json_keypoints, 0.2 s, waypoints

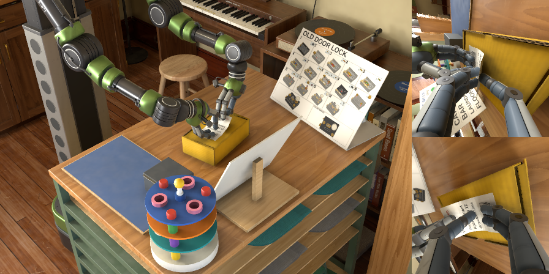R 643 18 87, 11 50 -86, -17 -84 -51, 9, tips 0 -17 145, 12 9 144, -12 10 144. L 632 89 99, 16 -81 -57, -3 57 -82, 0, tips 0 5 145, 12 -7 146, -12 -8 146. Base. Camera 1598 -1097 1160, -53 60 -60, 77 64 -4
{"right": {"points": [629.8, -42.6, 189.7, 645.5, 29.9, 94.2, 640.6, 5.5, 79.3], "thumb": [0.0, -16.8, 145.4], "index": [11.5, 8.9, 143.6], "middle": [-11.5, 9.7, 143.8]}, "left": {"points": [613.6, 185.9, 167.9, 631.8, 94.9, 91.2, 632.5, 83.4, 107.5], "thumb": [0.0, 5.0, 145.2], "index": [11.5, -7.2, 146.0], "middle": [-11.5, -8.0, 146.2]}, "base": [0.0, 0.0, 0.000]}

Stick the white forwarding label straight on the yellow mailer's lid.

{"right": {"points": [629.1, -41.4, 182.0, 645.3, 37.2, 90.2, 637.9, 0.9, 68.0], "thumb": [0.0, -16.6, 145.5], "index": [11.5, 24.4, 149.1], "middle": [-11.5, 23.3, 148.8]}, "left": {"points": [614.7, 185.0, 168.6, 632.7, 93.9, 91.9, 633.4, 82.5, 108.3], "thumb": [0.0, 2.0, 144.2], "index": [11.5, -4.2, 145.0], "middle": [-11.5, -4.4, 145.2]}, "base": [0.1, -0.1, 0.000]}
